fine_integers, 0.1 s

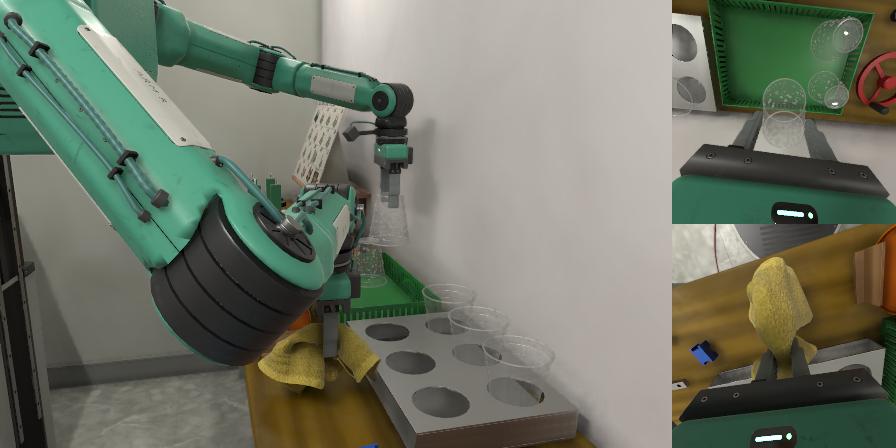R 418 -79 87, 1 1 -100, -4 100 1, 17. L 586 306 231, 0 0 -100, -4 100 0, 59. Base. Camera 347 -817 452, 11 97 -23, 99 -11 0
41779,-7908,8731,-551,31327,172,1727,58562,30562,23148,-651,31367,-72,5908,0,0,0

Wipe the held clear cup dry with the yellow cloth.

41796,-7818,12275,-595,31361,130,877,58576,30581,23160,-651,31364,-76,5680,13,9,0
